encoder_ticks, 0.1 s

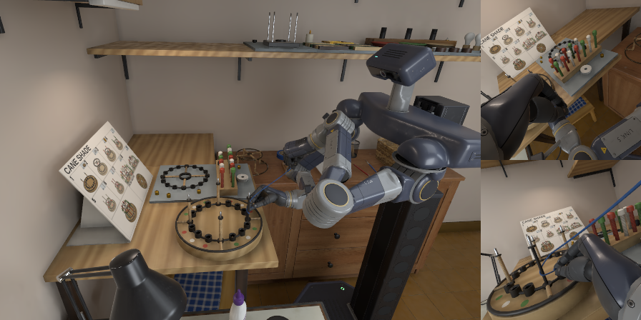R joints 23 34 -98 103 -58 -81 140, 501 32 62, 82 48 -31, 57 -67 48, 0, tips 11 42 125, 18 49 125, 6 45 64, -11 43 56, -22 41 51. L joints 16 93 -62 123 67 -97 87, 344 -46 178, -2 -25 -97, -95 32 -7, 0, tips 15 -41 126, 17 -51 125, 6 -45 63, -10 -43 56, -22 -42 50. Torso joints 559. Base. Camera 634 833 639, -10 -89 -44, -99 10 3
2312,2433,930,3218,1389,1122,3639,0,11,42,125,18,49,125,6,45,64,-11,43,56,-22,41,51,2233,3102,1344,3453,2809,947,3032,0,15,-41,126,17,-51,125,6,-45,63,-10,-43,56,-22,-42,50,559,0,0,2048

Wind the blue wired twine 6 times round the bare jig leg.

2311,2433,932,3218,1389,1121,3637,0,16,57,121,18,39,121,6,45,64,-11,43,56,-21,41,51,2331,3127,1403,3520,2915,936,3020,0,17,-62,117,20,-31,117,6,-45,63,-11,-43,56,-21,-42,50,558,0,0,2048
